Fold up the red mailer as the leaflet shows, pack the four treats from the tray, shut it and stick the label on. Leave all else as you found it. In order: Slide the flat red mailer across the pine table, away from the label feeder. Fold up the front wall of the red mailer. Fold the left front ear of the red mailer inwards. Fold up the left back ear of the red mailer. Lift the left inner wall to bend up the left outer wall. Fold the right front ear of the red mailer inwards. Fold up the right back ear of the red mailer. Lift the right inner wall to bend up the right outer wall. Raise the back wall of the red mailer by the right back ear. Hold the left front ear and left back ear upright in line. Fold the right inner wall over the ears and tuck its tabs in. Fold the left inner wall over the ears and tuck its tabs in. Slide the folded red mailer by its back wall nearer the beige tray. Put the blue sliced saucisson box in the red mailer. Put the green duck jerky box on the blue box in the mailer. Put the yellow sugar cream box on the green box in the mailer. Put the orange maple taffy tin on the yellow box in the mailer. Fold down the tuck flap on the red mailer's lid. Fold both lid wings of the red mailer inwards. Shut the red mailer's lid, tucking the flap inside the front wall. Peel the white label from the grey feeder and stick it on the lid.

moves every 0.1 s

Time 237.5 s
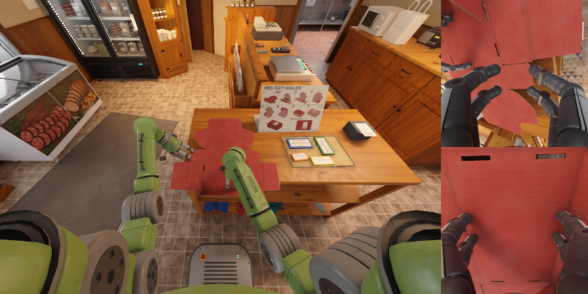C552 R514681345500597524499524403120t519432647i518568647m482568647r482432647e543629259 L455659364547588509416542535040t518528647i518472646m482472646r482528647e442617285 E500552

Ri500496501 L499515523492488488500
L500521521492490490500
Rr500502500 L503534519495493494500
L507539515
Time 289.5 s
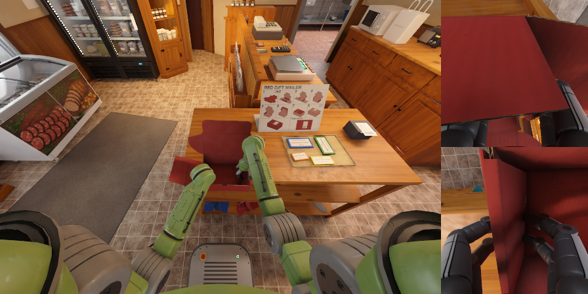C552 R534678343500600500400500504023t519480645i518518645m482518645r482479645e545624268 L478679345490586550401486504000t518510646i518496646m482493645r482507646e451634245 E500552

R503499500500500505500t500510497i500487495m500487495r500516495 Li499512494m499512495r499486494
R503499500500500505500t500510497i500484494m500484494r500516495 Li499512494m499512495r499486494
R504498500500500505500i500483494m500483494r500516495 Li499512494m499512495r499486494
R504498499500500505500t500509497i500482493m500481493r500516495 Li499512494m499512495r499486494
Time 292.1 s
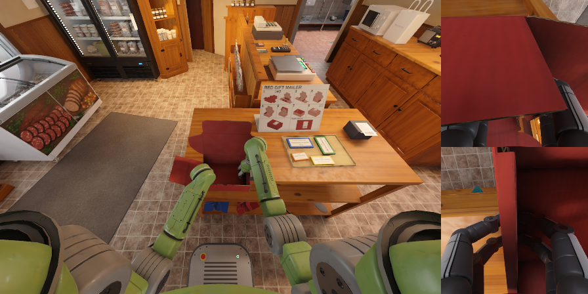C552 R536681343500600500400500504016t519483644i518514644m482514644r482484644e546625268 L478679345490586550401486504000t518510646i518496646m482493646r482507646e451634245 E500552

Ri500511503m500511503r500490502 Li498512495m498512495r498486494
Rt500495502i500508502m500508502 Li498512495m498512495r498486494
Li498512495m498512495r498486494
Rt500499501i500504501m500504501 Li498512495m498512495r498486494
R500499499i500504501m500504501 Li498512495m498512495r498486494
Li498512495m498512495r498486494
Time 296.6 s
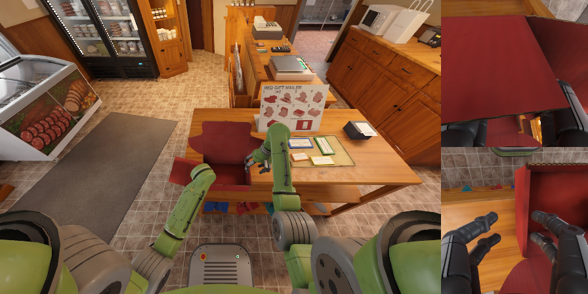C552 R542660343484599501401484504048t519469647i518533648m482533648r482470647e550616268 L477679345490587548401486504000t518511646i518495645m482492646r482510646e451634245 E500552

R484497501500500496500m500498498 L496469501492500495500t500503500i500496501m500497500r500502500
R476496503500500495500 L493448503488500493500t500509500i500486501m500490500r500509500
R474496504500500494500 L489442503486500493500t500514500i500482500m500485500r500514500
R474496504500500494500 L481448503487500490500t500517500i500479500m500481500r500518500
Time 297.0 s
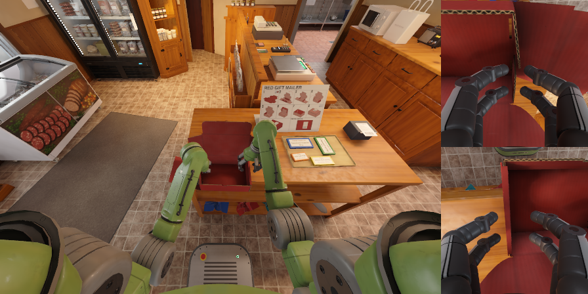C552 R533658345492600500400492504046t519469647i518531647m482531646r482470646e547615269 L475660346498594534400496505027t518524646i518481646m482481646r482519646e454627253 E500552

R474496503500500495500 L472460503490502486500t500515500i500482500m500482500r500518500
R474497503500500495500 L464472501492503483500t500508500r500512500
R474501503500500495500 L459480501494504482500m500494500
R478508502500500496500 L457485501495503482500
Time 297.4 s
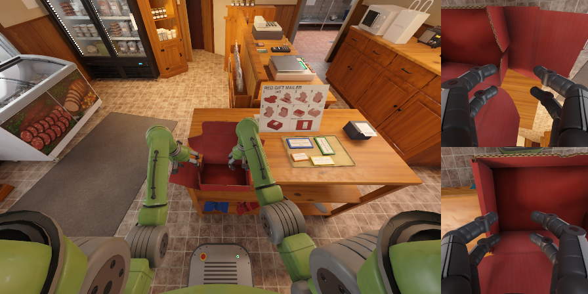C552 R523658346499600500400499504046t519469647i518531647m482531646r482470646e542613273 L460650346523595523403521509052t518534646i518467647m482466646r482534646e450619260 E500552

R484515502 L457487501495503481500
R491521501e497513502 L458489501495504481500e478485522
R497524500e499515500 L458493501495504481500e475486525
R500525499e500515499 L459500501495503482500e472485525
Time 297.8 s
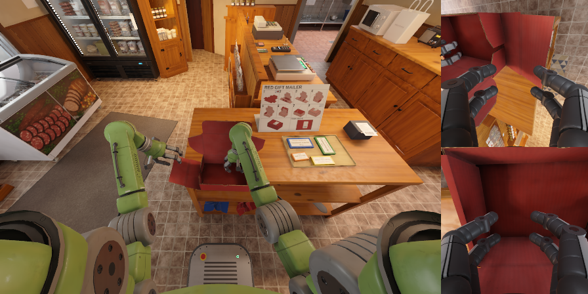C552 R520667347500600500400500504046t519469647i518531647m482531646r482470646e541617274 L443645347549586514413548511052t518534646i518466647m482466646r482534646e442613268 E500552

R501525499e501513498 L461507500494502482500
R501525498e501512498 L466516499494502482500
R500525498e500511499 L470523499494502481500
R500523499 L475528499494502481500
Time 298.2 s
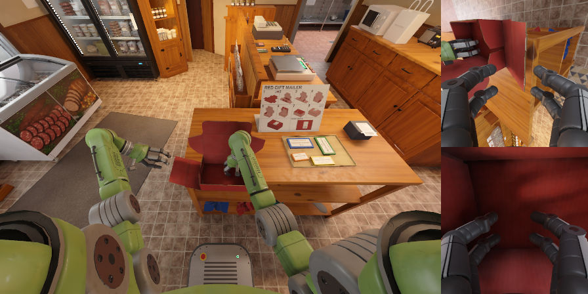C552 R520676347500600500400500504046t519469647i518531647m482531646r482470646e541622273 L431651347568573506427568508052t518534646i518466647m482466646r482534646e430608277 E500552

R501520499 L480531499494502482500
R501515499 L489535500494502483500
R501510499 L500540500494501484500
R502509498 L507537500495501487500
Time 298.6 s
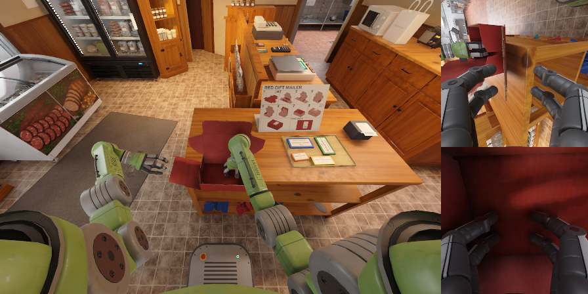C552 R520681348500600501400500504046t519469647i518530646m482530646r482469646e542624273 L427667347586550497450587503052t518534646i518466647m482466646r482534646e418609289 E500552

R502510498 L507522500498501493500
Rt499501500
Rr500501501
Rt500502500i500498500m500498500r500502500
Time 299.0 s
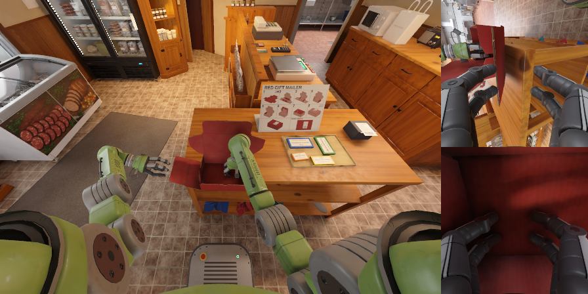C552 R520681348500600501400500504045t518469646i518530646m482530646r482469646e541624274 L428670347588547496453588502052t518534646i518466647m482466646r482534646e415611293 E500552

Rt500505499i500492499m500492499r500508499
Rt500508498i500488498m500488498r500512498
Rr500511498 L501500502
Rt500506500i500494500m500496500r500505500 L502500502
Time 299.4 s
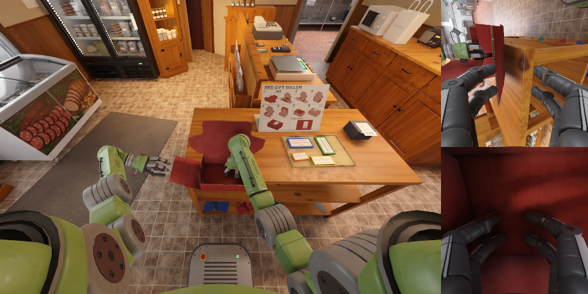C552 R520681348500600500400500504033t519472645i518521644m482521644r482479644e541624274 L428670347588547496453588502052t518534646i518466647m482466646r482534646e415611292 E500552

R501508497t500503501i500501501m500502501r500498501
Rt500501501i500504501m500504501r500495501
Rt500500501i500505501m500505501r500495501
Rt500499501i500506502m500506502r500494501 L501500499
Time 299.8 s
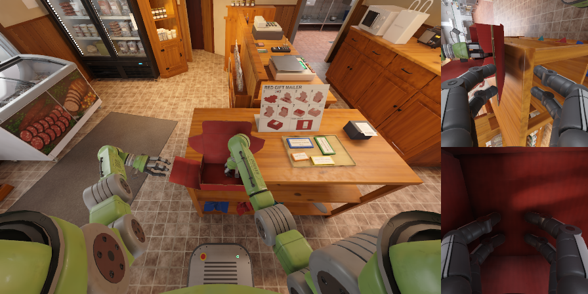C552 R520681348501600500400501504033t519473645i518522644m482522645r482477645e541624274 L428670348588547496453588502052t518534646i518466647m482466646r482534646e415611293 E500552

Rt500498501i500506502 L498510498499499500500
Ri500506502m500506502r500495501 L496522496
L502523497500499500500
Rt500498501r500496501 L511514498
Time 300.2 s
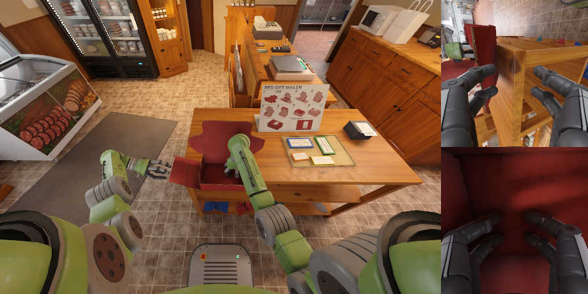C552 R520681348501600501400501504034t519472645i518522645m482523645r482475645e541624274 L428677347588547497453588501052t518534646i518466647m482466646r482534646e414615293 E500552

Ri500507502 L519506499
Rm500506502 L523499499
Rt500498501 L523488499e518506488
L521475499
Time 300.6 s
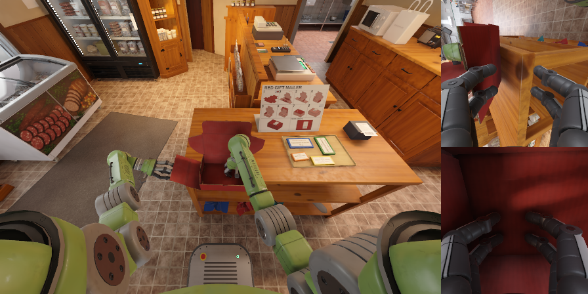C552 R520681348500600501400500504035t519473645i518523645m482523645r482474645e541624274 L436677346588547497453588501052t518534646i518466647m482466646r482534646e421619289 E500552

L520469499500500504500
Rm500506501 L520469499500500508500
L523470499500500511500
L524473499500500511500
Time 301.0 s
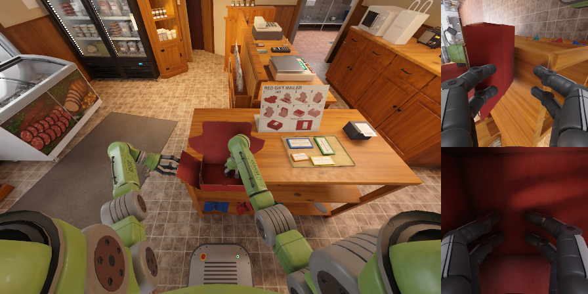C552 R520682348500600501400500504035t519473645i518523645m482524645r482474645e541624274 L445664346581558498442581501052t518534646i518466647m482466646r482534646e430617281 E500552

L518482499500501508500
L508492500i500499500
R500509497499500500500
hold
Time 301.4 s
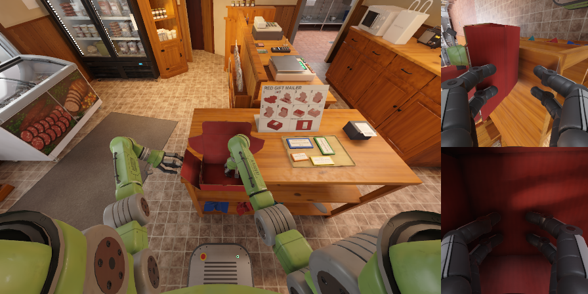C552 R520682348501600500400501504035t519473646i518523645m482525645r482474645e541624274 L448661346578562497438578502053t518534646i518466646m482466646r482534646e433615279 E500552

hold
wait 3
L501500499
hold
hold
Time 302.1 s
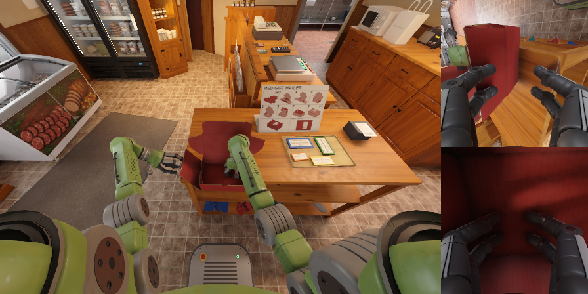C552 R520682348501600500400501504035t519472646i518523645m482525645r482474645e541624274 L448661346579562497438579502053t518534646i518466646m482466646r482534646e433615279 E500552

hold
L513492499500500505500
L525484499500499510500
L532481498500500513500
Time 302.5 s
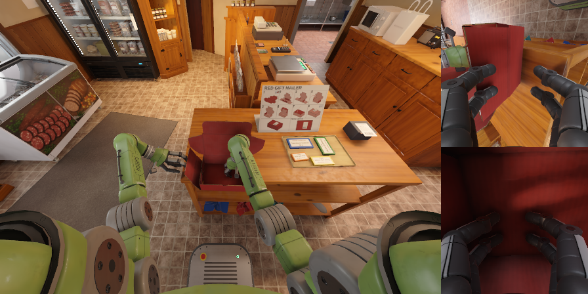C552 R520682348501600500400501504035t519472646i518523645m482525645r482473645e541624274 L454657345573569498431573501053t518534646i518466646m482466646r482534646e437615276 E500552

L534484498500500513500
L534488499501500513500
L533492499501500512500
L527495499500500511500
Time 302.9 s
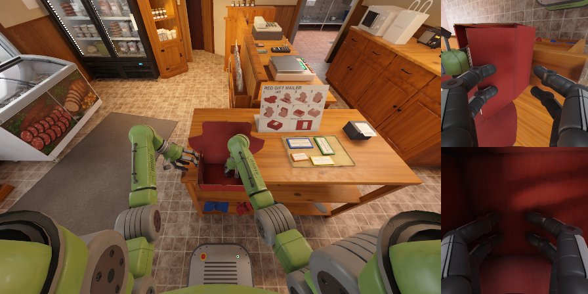C552 R520682348501600500400501504035t519472646i518523645m482525645r482474645e541624274 L467653345559581499419559502052t518534646i518466646m482466646r482534646e444614272 E500552

L521498500500500510500
L517501500500500509500
L516504500500500509500
L516507499500500509500
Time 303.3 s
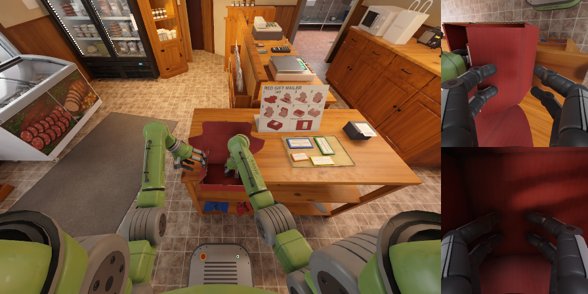C552 R520682348501600500400501504035t519472646i518523645m482525645r482474645e541624274 L473654345547588499412547502052t518534646i518467646m482466646r482534646e448615271 E500552

L516509499500500508500i500497501
L515511499500500507500
L513513500500500507500
L511514500501500507500
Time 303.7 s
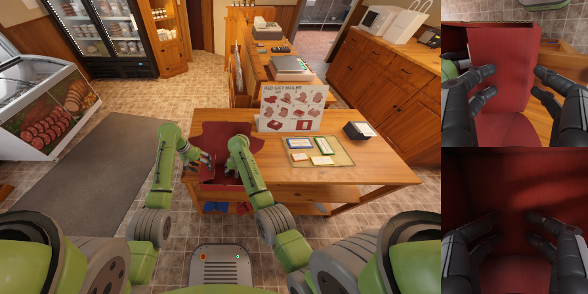C552 R520682348501600500400501504035t519472646i518523645m482525645r482474645e541624274 L478658345539592498408539502053t518534646i518466647m482466646r482534646e451616271 E500552

L509515500501500507500
L507516500500500507500
L505515500500500507500
L504512499500500507500
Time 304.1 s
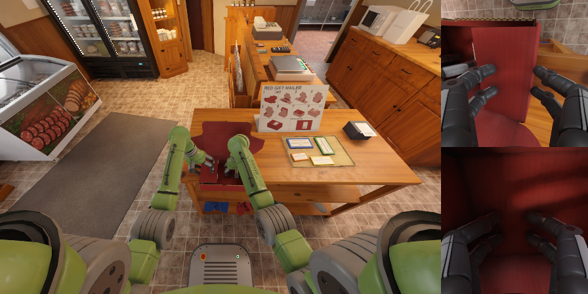C552 R520682348501600500400501504035t519472646i518523645m482525645r482474645e541624274 L480664345528596499404528503053t518534646i518465647m482466646r482534646e453619271 E500552

L502509500501500508500
L502508500501500508500
L501507500501500508500m500499501e505505500
L501504500500500505500i500501500e503504500
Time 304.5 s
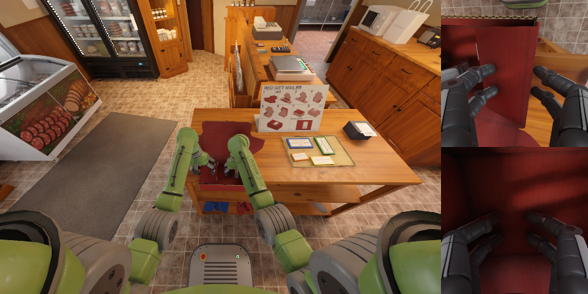C552 R520681348501600500400501504035t519472646i518523645m482525645r482474645e541624274 L480667345518598500402518503054t518534646i518464647m482466646r482534646e455620271 E500552

Le502502500
hold
hold
L501508501500500502500t500496500i500506499m500505500r500495500
L502515503500500504500
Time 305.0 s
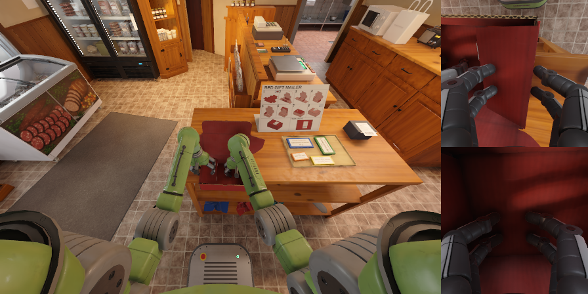C552 R520681348501600500400501504035t519472646i518523645m482525645r482474645e541624274 L480667345517598500402517503054t518534646i518465647m482465647r482534646e456620271 E500552

L501519503500500507500t500496500i500501500m500501500r500495500
L500519502500500509500t500495499i500507498m500508498r500491498
L500519500500500509500i500507499
L500516500500500508500i500507499
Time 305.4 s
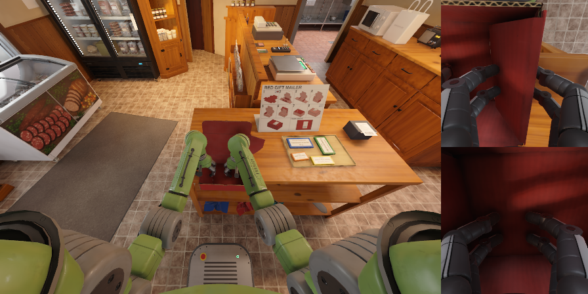C552 R520681348501600500400501504035t519472646i518523645m482525645r482474645e541624274 L480675346506600500400506503041t518530646i518472645m482472645r482529646e458623272 E500552

L499512499500500506500t500496499m500504500r500494499
L499509499t500496499i500503500m500503500r500493499
L498506500500500502500t500492499i500508499m500508499r500488498
L498503500500500502500t500491499i500509499m500510499r500488498
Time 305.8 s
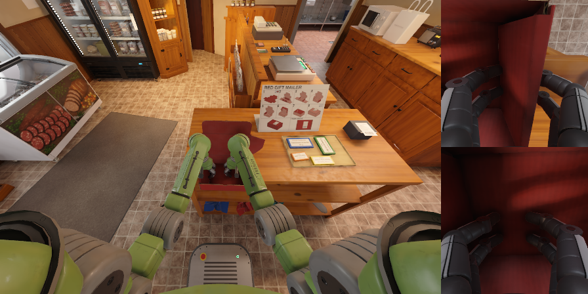C552 R520681348501600500400501504035t519472646i518523645m482525645r482474645e541624274 L479678345500600500400500503035t518527645i518476645m482475645r482526645e458624272 E500552

L498501500t500491499i500510498m500511498r500487498
L499501500t500491498i500511497m500512497r500486497
L498500500500500498500t500490498i500512497m500512497r500485496
L497499500500500496500t500490497i500513496m500514496r500485495
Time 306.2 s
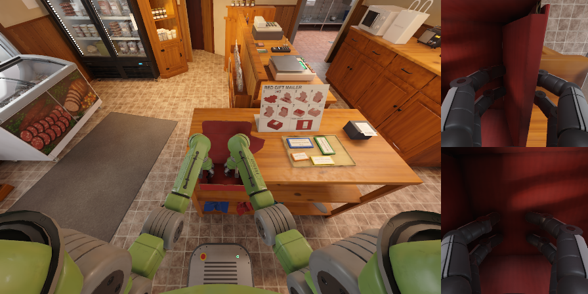C552 R520681348501600500400501504035t519472646i518523645m482525645r482474645e541624274 L478678346499600500400499503023t518520645i518481645m482481645r482519645e458624272 E500552

L496499500500500495500t500490497i500514495m500514495r500484495
L496499500500500495500i500516494m500517494r500484495
L495498500500500495500t500491496i500518493m500519492r500484494
L495498501500500495500t500491497i500518493m500519492r500485494
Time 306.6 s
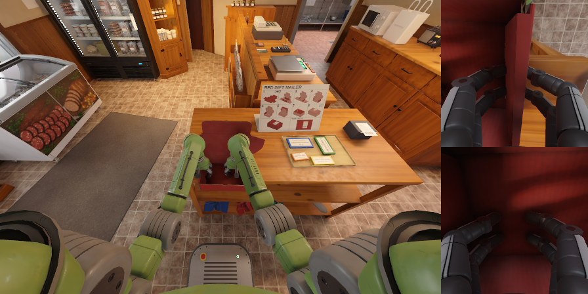C552 R520681348501600500400501504035t519473646i518523645m482525645r482474645e541624274 L476678345506600500400506503016t518516644i518483645m482483645r482515644e456624271 E500552

L496497501500500495500t500492497i500517493m500518492r500485494
L496496500500500496500t500493497i500515493m500516493r500486494
L498496500501500497500t500488496i500517493m500518493r500482493
Lt500488496i500517493m500518493r500481492
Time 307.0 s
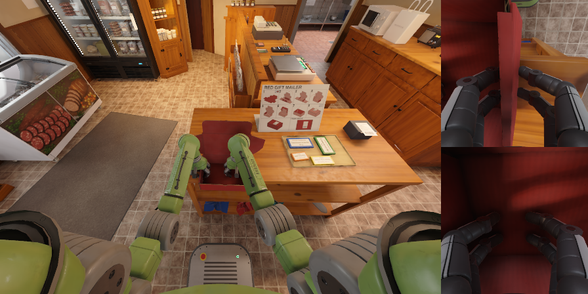C552 R520681348500600500400500504035t519472646i518523645m482525645r482474645e541624274 L475678345512599500401512503005t518511643i518490643m482490643r482510643e455624270 E500552

L499499500500500502500t500488495i500519491m500520491r500480491
L500502500500500504500t500487494i500520490m500521489r500479489
L501504500500500506500t500487493i500522488m500523487r500478488
L501505500500500507500t500486493i500523488m500524487r500477488
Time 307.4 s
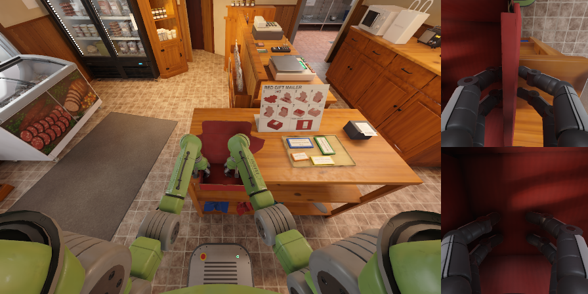C552 R520681348501600500400501504035t519473646i518523645m482525645r482474645e541624274 L475679346507600500400507503004t518510643i518490644m482490644r482509643e456625271 E500552

L501508500500500506500t500485492i500523487m500524486r500476486
L500509500500500505500t500484492i500524487m500525486r500475486
L500509500t500484491i500525486m500526485r500474484
L500509500499500502500
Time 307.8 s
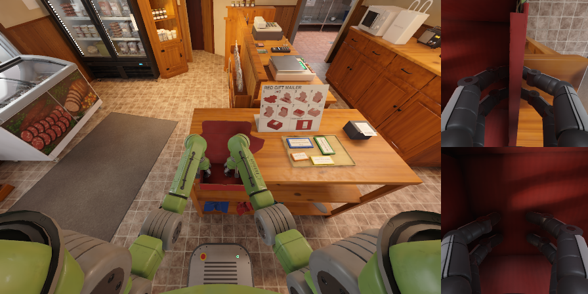C552 R520681349500600501400500504035t519473646i518524645m482526645r482474645e540624275 L475679346501600501400501503003t518510643i518491643m482490643r482510643e457625272 E500552

Lt500482490i500526485m500527484r500472483
Lt500481490i500527485m500528484r500471483
Lt500486493i500522488m500523488r500477488
Lt500495498i500508497m500508497r500492497
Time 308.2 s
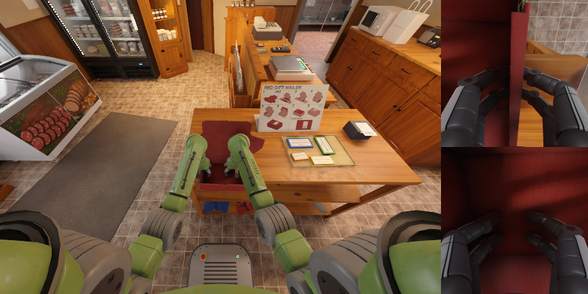C552 R520681349500600501400500504035t519473646i518524645m482526645r482474645e541624275 L475679346500600501400500503003t518510643i518491643m482491643r482510643e457624272 E500552

L500509499t500501500i500500501m500500501r500500501
Lt500501500i500499500m500499500r500501500
Lt500502500i500498500m500498500r500501500
L500505500t500502500r500501500
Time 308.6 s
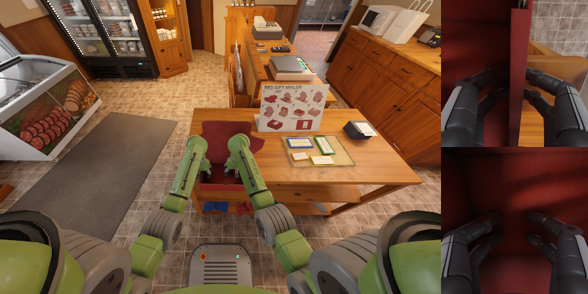C552 R520681348500600500400500504035t519473646i518524645m482526645r482474645e541624274 L475681346500600500400500503008t518512643i518489643m482488644r482512644e457625271 E500552

Lt500507501i500493501m500493501r500507501
Lt500509502i500488502m500489502r500512501
Lt500508503i500489503r500511502
Lt500506502m500493502
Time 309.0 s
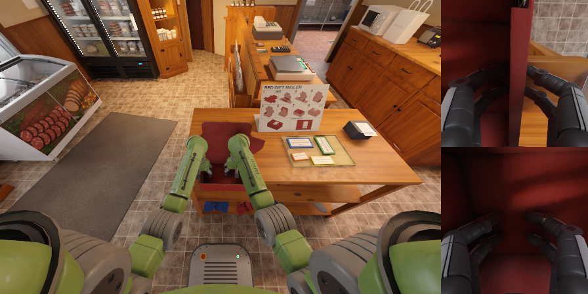C552 R520681348500600500400500504035t519473646i518524645m482526645r482474645e541624274 L475681346500600500400500503026t518521645i518479645m482479645r482521645e457625271 E500552

hold
Li500498501m500498501
Lt500501500
L500499500i500498500m500499500
L500497500i500497500r500501500
L500490500i500498500
